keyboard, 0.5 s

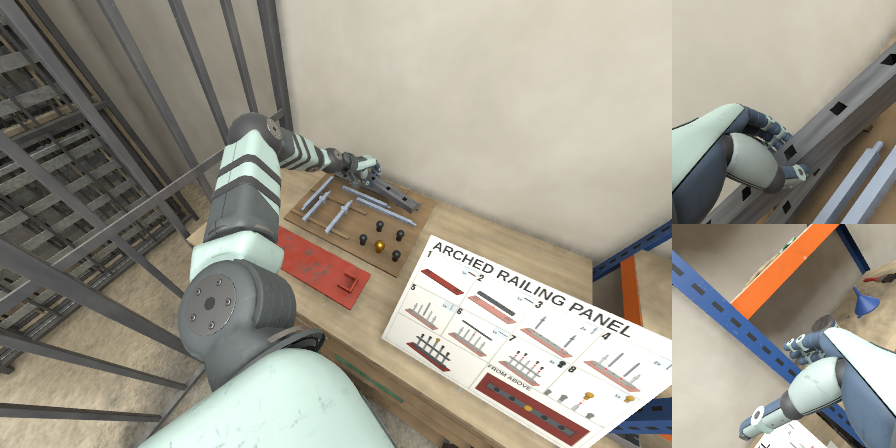R 498 256 -98, -7 -1 100, 99 13 7, 81, tips 13 -10 103, 18 89 104, 3 90 105, -11 90 102. L 122 583 653, 36 93 11, -71 34 -62, 25, tips 12 -20 104, 17 -58 105, 3 -58 105, -11 -58 102. Base. Head 54 52. Camera 685, 0 78 62, 100 0 0

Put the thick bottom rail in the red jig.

L> a63 r10 s82 k1 e5 x15 middle 0 -1 1
